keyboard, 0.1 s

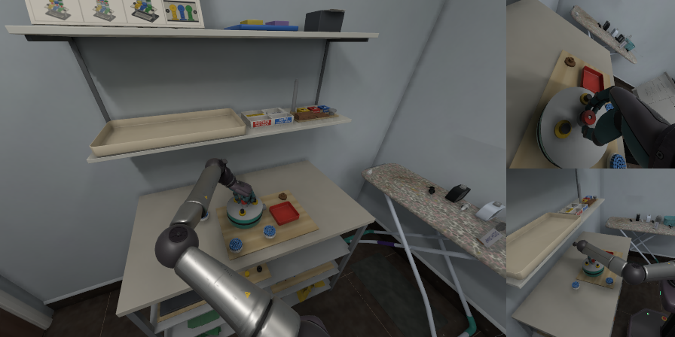R -43 625 631, -1 100 0, 100 1 5, 29, tips 13 25 124, 24 69 125, 6 69 125, -10 43 56, -22 42 51. Base. Camera 740, 0 57 82, 100 0 0

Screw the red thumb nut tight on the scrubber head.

> r1 q12 z8 index 0 -1 0 middle 0 -1 0 little 0 1 -1
